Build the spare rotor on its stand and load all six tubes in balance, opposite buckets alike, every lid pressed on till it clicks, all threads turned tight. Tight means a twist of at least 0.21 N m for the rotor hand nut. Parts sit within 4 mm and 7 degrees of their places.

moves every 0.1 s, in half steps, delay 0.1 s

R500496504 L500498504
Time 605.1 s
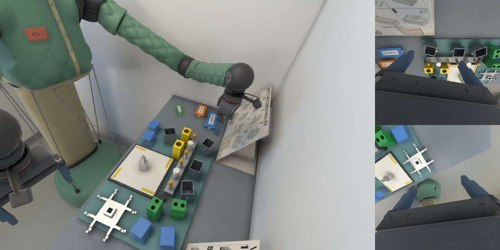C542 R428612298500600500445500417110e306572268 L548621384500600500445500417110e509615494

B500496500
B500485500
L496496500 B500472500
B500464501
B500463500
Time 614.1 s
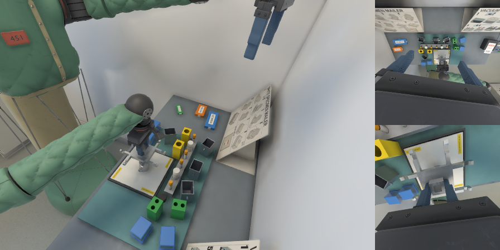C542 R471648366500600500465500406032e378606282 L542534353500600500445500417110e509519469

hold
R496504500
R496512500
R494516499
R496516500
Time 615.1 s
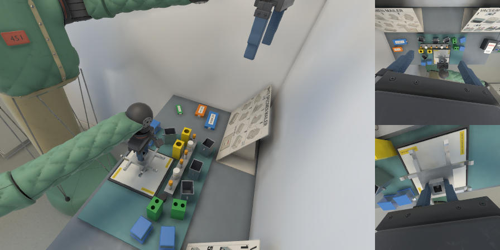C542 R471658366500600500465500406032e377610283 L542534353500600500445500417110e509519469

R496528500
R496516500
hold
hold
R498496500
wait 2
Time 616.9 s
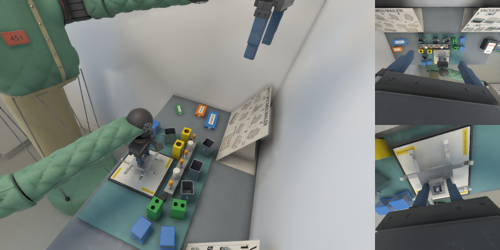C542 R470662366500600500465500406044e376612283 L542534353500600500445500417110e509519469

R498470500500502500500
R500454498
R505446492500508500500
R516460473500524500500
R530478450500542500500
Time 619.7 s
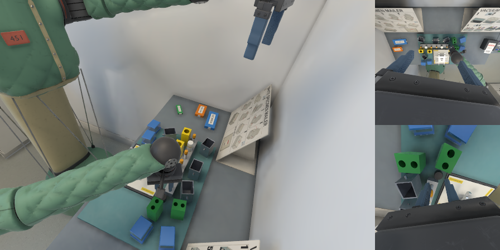C542 R495658332500600500401500483035e378612284 L542534353500600500445500417110e509519469

R496514500
R494532501
R494550503
R496560504
R496562502
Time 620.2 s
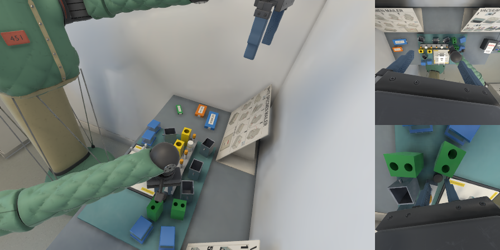C542 R494668332499600500401499483035e377615286 L542534353500600500445500417110e509519469

R498556502
R498544500
R498534502
R496516500
R498502500
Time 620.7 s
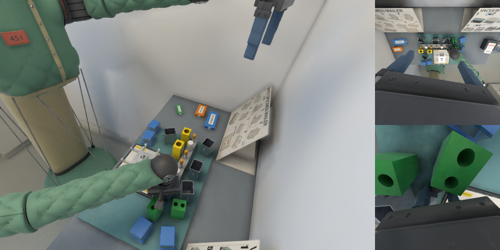C542 R494679332499600500401499483035e376619288 L542534353500600500445500417110e509519469

R498496500
hold
R498496500500500500487
hold
hold
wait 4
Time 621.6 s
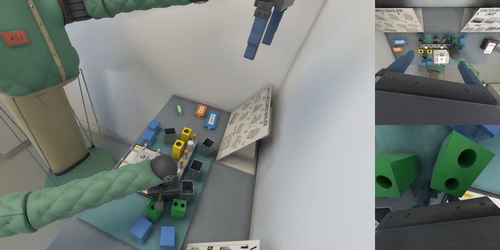C542 R494679332499600500401499483030e376619288 L542534353500600500445500417110e509519469

hold
R498494500
R498482500e509504509
R498464500
R498436502
R496408504
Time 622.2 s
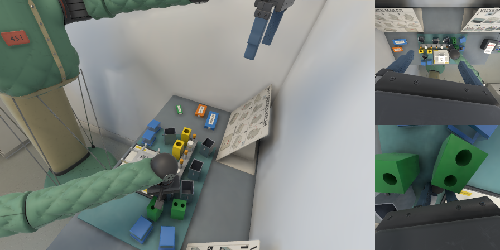C542 R494674332499600500401499483030e376617287 L542534353500600500445500417110e509519469

R489392511500496500500
R480390524500492500500
R466410545500486500500e510480495
R454436564500482500500e506496501
R443466578500476500500e501508506
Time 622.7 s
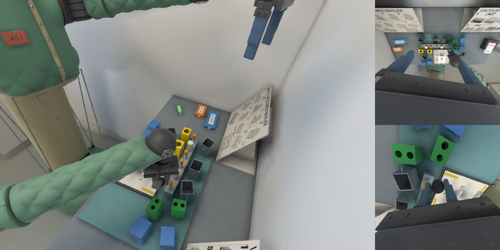C542 R491652337500600500402500478030e377610283 L542534353500600500445500417110e509519469

R439486583500474502500
R437496587502474502500
R441498585502476500500
R450498570500480500500e508492499
R461500553500484500500e513474493
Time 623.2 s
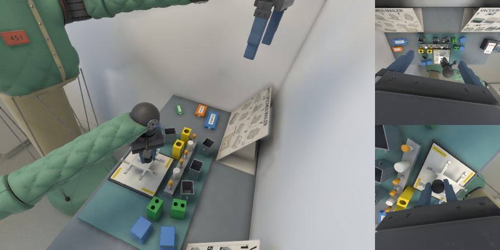C542 R476647358500600500409500458030e376612283 L542534353500600500445500417110e509519469

R475504530500490500500e508480495
R487510513e502502502
Re502506504
R498502500
hold
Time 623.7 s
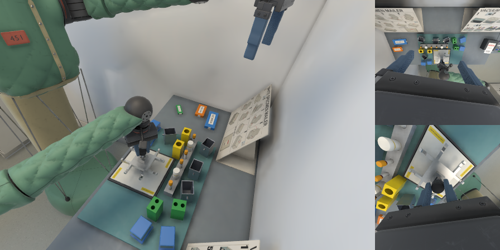C542 R471649365500600499413500451030e377609282 L542534353500600500445500417110e509519469

hold
R498504500
R498512498
R496516498
R496512498
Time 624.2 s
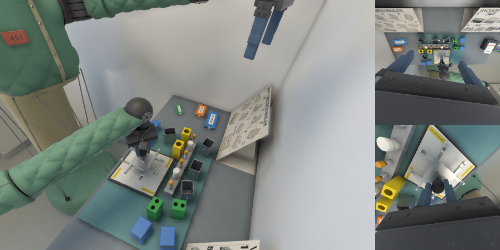C542 R471651365500600499413500451030e377610282 L542534353500600500445500417110e509519469

R498510500
R498508502
R498510502
R498508500
R498504500
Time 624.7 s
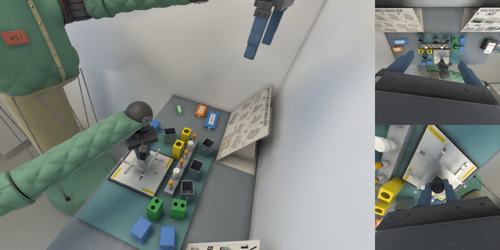C542 R471655365500600499413500451030e376611283 L542534353500600500445500417110e509519469

R498502500
hold
hold
R496500500500524500500
R494500499500552500500
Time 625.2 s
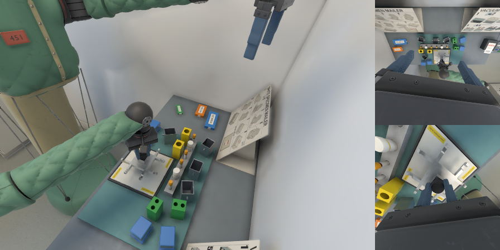C542 R471655365500600499410500456030e376611283 L542534353500600500445500417110e509519469

R494500499500580500500
R492500499500600500500e488550523
R492500501500612498500
R492500501500616498500
R492500503500616500500
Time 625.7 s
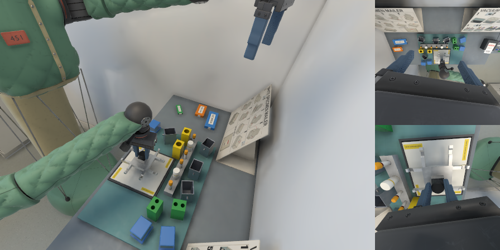C542 R470655365500600499404500528030e374619287 L542534353500600500445500417110e509519469

R492500503500614500500e487560537
R492500505500616498500e488564543
R494500505500616500500e488564547
R493500507500612500500
R495500508500614500500e493562556
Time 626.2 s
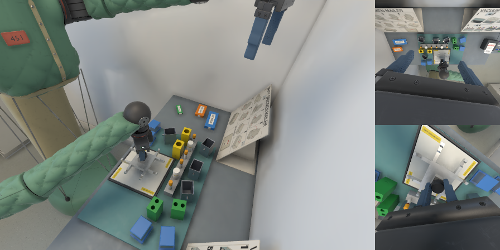C542 R469655366500600500483500598030e370636298 L542533353500600500444500417110e509519469

R495500508502612500500e495564562
R497500508502614500500e495556558
R497500508502614500500e501532538
R499500508502614500500e504514518
R499500506502614500500e505504510
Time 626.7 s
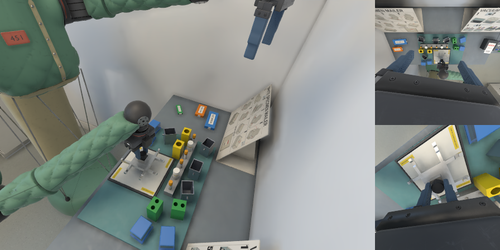C542 R469655367500600500573500568030e369647308 L542534353500600500444500417110e509519469

R501500506502614500500e505502508
R502500504500612500500e505502506
R502500504500610498500e506500501
R502500502502592498500e507482483
R500500502502572498500e509466467
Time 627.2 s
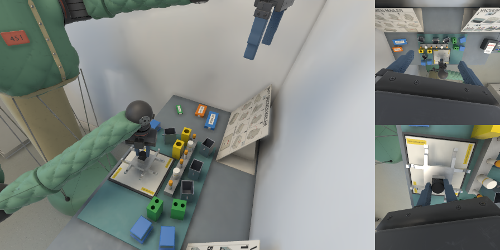C542 R470655367500600500598500481030e370646308 L542534353500600500444500417110e509519469

R500500502500540500500e508470473
R498500502500516500500
hold
hold
R498498500
hold
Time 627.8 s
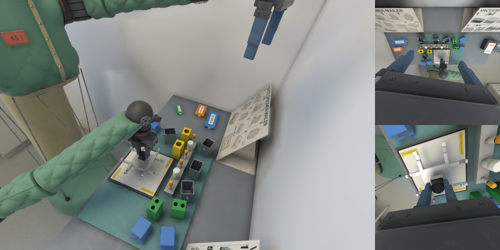C542 R470655367500600500593500463030e370642304 L542534353500600500445500417110e509519469

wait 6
R498498500500500500510
R498498502500498500500e505490492
R498500504500492500500e508478481
R496498502500474500500e512448455
R494498498502452500500e513422437
R494494496502422498500
